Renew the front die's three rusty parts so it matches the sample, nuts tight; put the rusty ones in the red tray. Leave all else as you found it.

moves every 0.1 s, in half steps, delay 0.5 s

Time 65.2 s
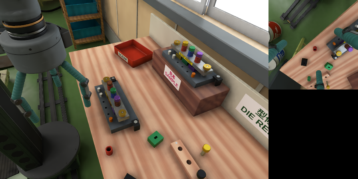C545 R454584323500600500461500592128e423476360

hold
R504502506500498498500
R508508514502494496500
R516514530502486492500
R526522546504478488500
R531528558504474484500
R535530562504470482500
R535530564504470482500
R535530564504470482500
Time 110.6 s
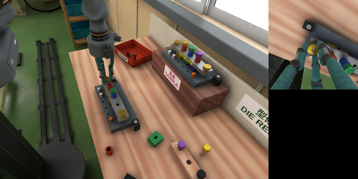C545 R469624395500600500599500516028e445497394

R502500500500386500500e506498500
R502500500500386500500
R502500500498386500500
R502500502498386500500
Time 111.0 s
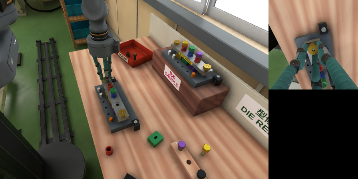C545 R469624395500600500554500584028e447495394

R502500502500388500500
R502500502500386500500
R502500502498386500500
R502500502498386500500
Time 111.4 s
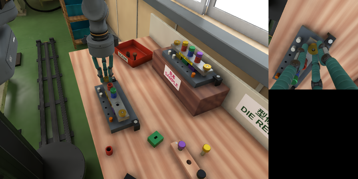C545 R469624395500600500474500597028e449495394

R502500502498386500500
R500500502500386500500e510496498
R500500502500386502500
R500500502498386500500
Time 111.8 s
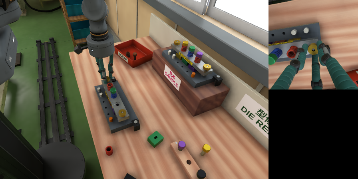C545 R469624395500600500411500546028e452494393

R500500502498388500500
R500500502500396500500
R500500502500412502500
R500500502500448502500
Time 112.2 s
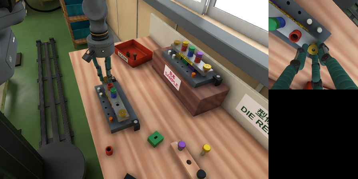C545 R469624395500600500407500464028e456492393

R500500502500482500500
hold
hold
R500500502500504500510
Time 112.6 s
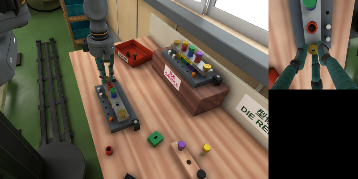C545 R469624395500600500462500407028e460492393

R500500502500510500500
R500500502500538498500
R498500500500570500500
R498500498500594500500
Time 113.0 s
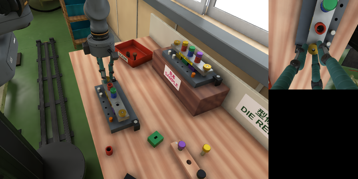C545 R470624395500600499485499401028e461492393

R500500498500608500500e482504500
R500500500500614500500
R500500500500612498500
R500500500500612498500
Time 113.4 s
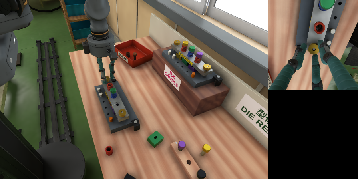C545 R470624395500600499474499404038e460492393

R500500500500610500500
R500500500500612500500
R500500500500612500500
R500500500500610498500
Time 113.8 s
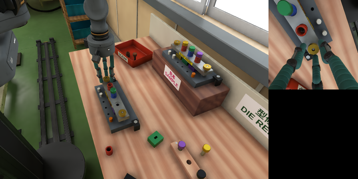C545 R469624395500600499409499458038e456492393

R500500500500612498500
R498500500502612500500
R500500500502612500500
R500500498500612500500e482504500
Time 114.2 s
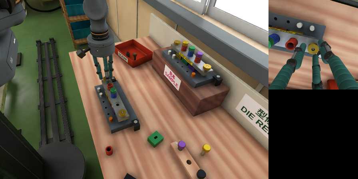C545 R469624395500600499408500538038e453493394

R500500500500612500500
R500498502500612498500
R502498500500612498500
R500500500500612500500
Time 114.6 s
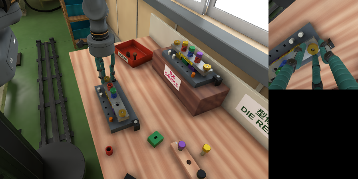C545 R469624395500600500466500594038e450494393

R500500500500612500500
R500500500500612500500
R500500500500612500500
R500500500500612500500
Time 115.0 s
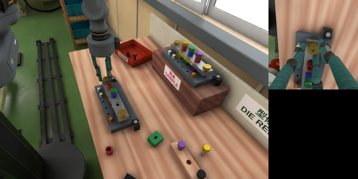C545 R469624395500600500547500588038e447495394

R500500500500610498500
R498500500500602498500
R500500500500586500484
R500500500500554500500
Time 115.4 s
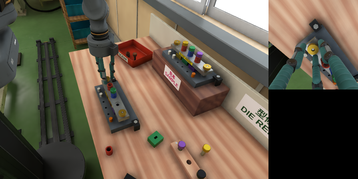C545 R470624395500600500594500534038e446496394

R502502500500524500500
R500500500
R502500500500492500500
R502500500500460500500e496500500
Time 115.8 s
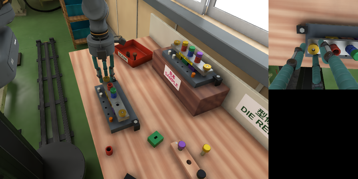C545 R469624395500600500590500457038e444496394

R502500500500426500500
R502500500500402500500
R502500500500392500500
R502500502500388500500
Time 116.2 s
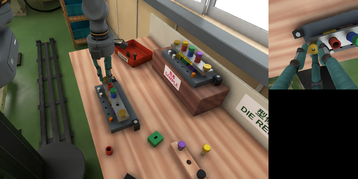C545 R469624395500600500576500435028e444497394

R502500502500388500500
R502500502500388500500
R502500502500386500500
R502500502500386500500
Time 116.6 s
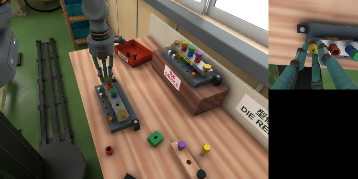C545 R469624395500600500597500477028e444497394

R500500502500386500500
R500500502498386500500
R500500502498386500500e506500504
R500500502500386500500
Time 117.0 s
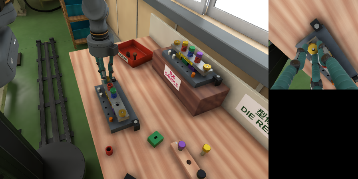C545 R469624395500600500583500556028e446496394

R500500502500386500500
R500500502500386502500
R500500502500388502500
R500500502498386500500
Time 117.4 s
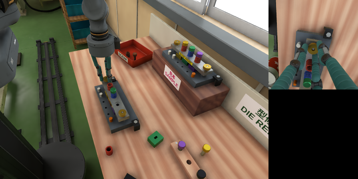C545 R469624395500600500514500599028e449495394

R500500500498386500500
R500500500498386500500e512496500
R500500500500388502500
R500500500498386502500
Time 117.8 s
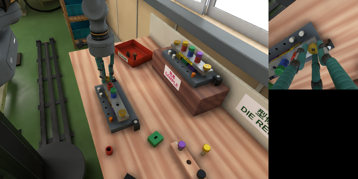C545 R470623395500600500428500569028e452493393

R500500500498386500500e512496502
R500500500500386500500
R500500500500390500500
R502500500500398500500
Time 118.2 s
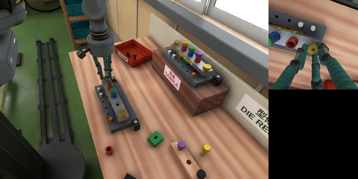C545 R469623395500600500400500503028e454493393

R502500500498412500500
R502500500498448500500
R502500500500482500500
hold
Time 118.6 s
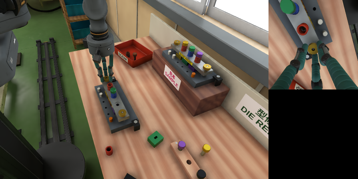C545 R469623395500600500431500427028e458492393

hold
R502500500500504500510
R502500500500510500500
R502500500500538500500
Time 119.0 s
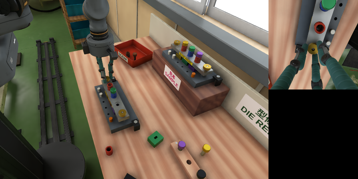C545 R469623395500600499486499401028e460491393

R500500500500570500500
R498500500500592500500e484502502
R498500500500604500500
R498500502500610500500e478502502
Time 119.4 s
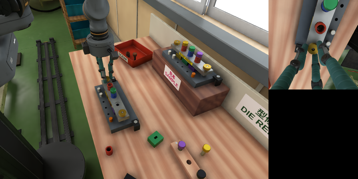C545 R469623395500600500487500401028e461491393

R500500500500610500500
R502498498500610498500
R502498498500610498500
R500500500500610500500e476508504
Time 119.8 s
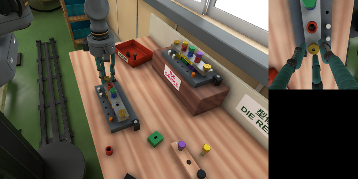C545 R470623395500600500436500423038e459492393

R498500502500610500500
R498500500500612500500
R500502498500610500500
R502500500500612498500
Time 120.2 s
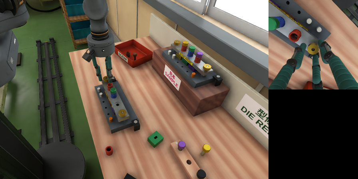C545 R470623395500600500401500484038e456492393

R500500502500610498500
R498500500500610500500
R500500500500610500500
R502500500500612500500
